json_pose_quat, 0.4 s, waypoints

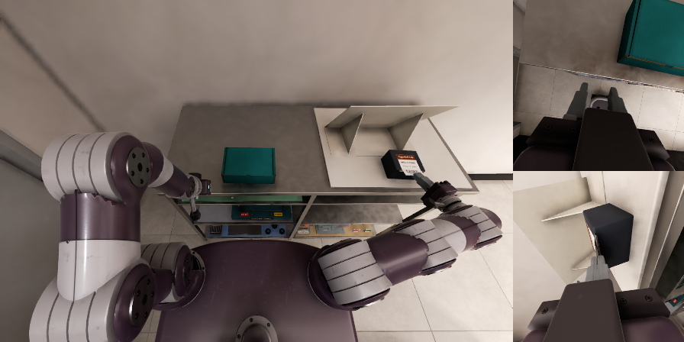R 433 -652 97, 95 20 -23, -24 1 -97, 0. L 364 200 126, 45 0 -89, 0 -100 0, 39. Base. Head 0 57. Camera 11 -2 787, 55 0 -84, 0 -100 0
{"right": {"position": [0.433, -0.652, 0.097], "rotation": [0.494, -0.593, 0.513, -0.375], "gripper": 0.000}, "left": {"position": [0.364, 0.200, 0.126], "rotation": [0.001, -0.973, 0.001, -0.231], "gripper": 0.039}, "base": [0.000, 0.000, 0.000], "head": [0.000, 0.994]}

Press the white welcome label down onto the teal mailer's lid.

{"right": {"position": [0.452, -0.654, 0.127], "rotation": [0.493, -0.594, 0.516, -0.371]}, "left": {"position": [0.365, 0.200, 0.126]}}
